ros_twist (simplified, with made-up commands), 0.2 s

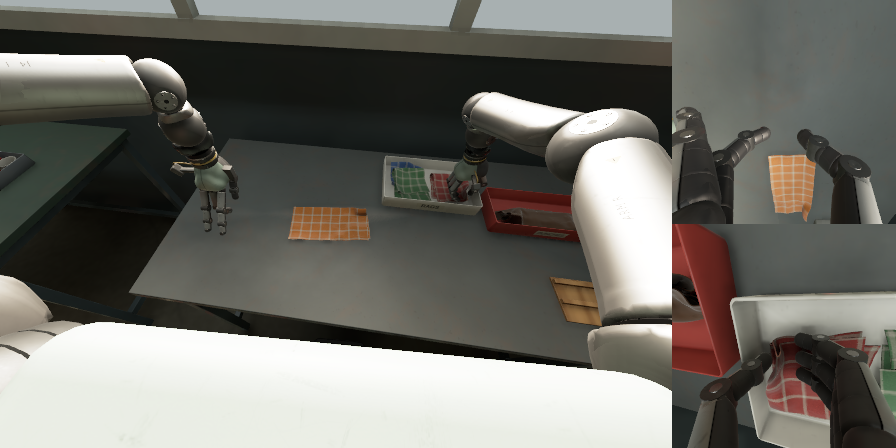R 686 -390 859, -1 -25 -97, 1 97 -25, 26, tips 0 -23 145, 23 21 146, 0 21 147, -23 21 147. L 501 334 955, 1 0 -100, 100 -4 1, 30, tips 0 25 145, 23 -95 136, 0 -23 147, -23 -102 129. Base. Head 5 56. Camera 127 7 1443, 55 5 -83, 9 -100 0

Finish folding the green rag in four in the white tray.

right_twist: {linear: {x: -0.003, y: -0.004, z: 0.034}, angular: {x: 0.02, y: 0.00, z: 0.00}}
right_gripper: {position: 0.027}
right_thumb: {thumb_x: 0.000, thumb_y: 0.000, thumb_z: 0.000}
right_index: {index_x: 0.000, index_y: 0.000, index_z: 0.000}
right_middle: {middle_x: 0.000, middle_y: 0.000, middle_z: 0.000}
right_ring: {ring_x: 0.000, ring_y: 0.000, ring_z: 0.000}
left_twist: {linear: {x: 0.000, y: 0.000, z: 0.000}, angular: {x: 0.00, y: 0.00, z: 0.00}}
left_gripper: {position: 0.030}
left_thumb: {thumb_x: 0.000, thumb_y: 0.000, thumb_z: 0.000}
left_index: {index_x: 0.000, index_y: 0.000, index_z: 0.000}
left_middle: {middle_x: 0.000, middle_y: 0.000, middle_z: 0.000}
left_ring: {ring_x: 0.000, ring_y: 0.000, ring_z: 0.000}
cmd_vel: {linear: {x: 0.000, y: 0.000}, angular: {z: 0.00}}
head: {pan: 0.00, tilt: 0.00}
